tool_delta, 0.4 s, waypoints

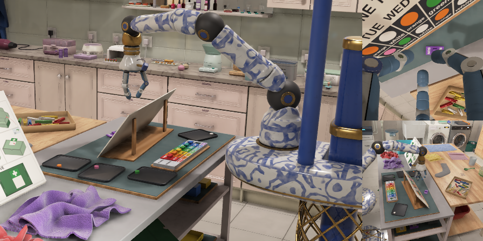R -166 422 1892, 2 100 -1, -99 2 -12, 28, tips 0 -22 147, 19 11 146, -19 11 147. Base. Camera 608, 1 26 96, 100 -4 0

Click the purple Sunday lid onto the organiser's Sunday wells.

R461568624499500500499t500500500i500501499m500500500 B500500500
